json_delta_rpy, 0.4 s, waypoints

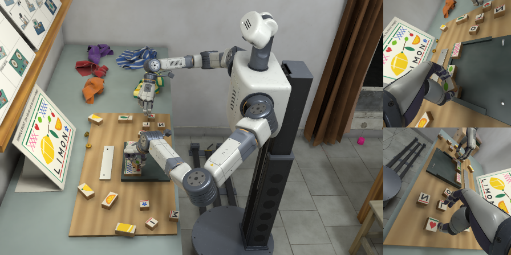R 463 -307 890, 0 0 -100, 24 97 0, 52, tips 15 13 125, 24 80 125, 7 80 125, -10 40 65, -22 39 59. L 512 81 890, 0 1 -100, -65 76 1, 30, tips 14 -25 124, 23 -70 125, 6 -71 125, -10 -43 56, -22 -41 51. Base. Camera 471 1316 2029, -11 -79 -61, -99 8 7

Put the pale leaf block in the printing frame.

{"right": {"position": {"x": -10.5, "y": -26.6, "z": -32.1}, "rotation": {"roll": 0.3, "pitch": 0.3, "yaw": 9.1}, "thumb": {"thumb_x": 0.1, "thumb_y": 0.1, "thumb_z": 0.0}, "index": {"index_x": 0.1, "index_y": 0.5, "index_z": -0.1}, "middle": {"middle_x": 0.0, "middle_y": 0.1, "middle_z": 0.0}, "ring": {"ring_x": 0.0, "ring_y": 0.0, "ring_z": 0.5}, "little": {"little_x": 0.3, "little_y": 0.0, "little_z": -0.3}}, "left": {"position": {"x": -0.1, "y": -44.4, "z": -0.7}, "rotation": {"roll": -0.2, "pitch": 0.0, "yaw": -32.5}, "grip": 0.16, "thumb": {"thumb_x": 1.0, "thumb_y": -14.0, "thumb_z": -4.0}, "index": {"index_x": -0.3, "index_y": 7.2, "index_z": -2.1}, "middle": {"middle_x": 0.1, "middle_y": 6.0, "middle_z": -2.0}, "ring": {"ring_x": -0.1, "ring_y": 0.4, "ring_z": 0.0}, "little": {"little_x": 0.6, "little_y": 0.8, "little_z": 0.6}}, "base": {"forward": 0.0, "left": 0.1, "turn_left": 0.0}}
